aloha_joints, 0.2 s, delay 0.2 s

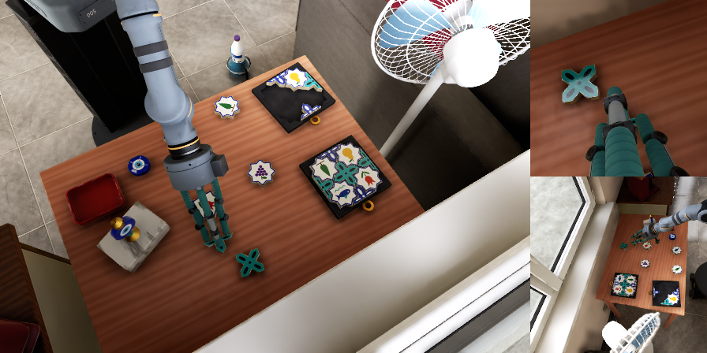R joints -49 79 65 70 -75 -2 44, 751 -205 59, 63 -33 -71, -8 -93 35, 37. Torso joints 722. Base. Camera 944 -285 836, -24 31 -92, 75 66 2
[-0.864, 1.378, 1.135, 1.229, -1.309, -0.028, 0.774, 0.29, 0.722, 0.000, 0.000, 0.000]

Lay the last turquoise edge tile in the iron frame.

[-0.785, 1.292, 1.163, 1.199, -1.306, -0.022, 0.773, 0.29, 0.722, 0.000, 0.000, 0.000]
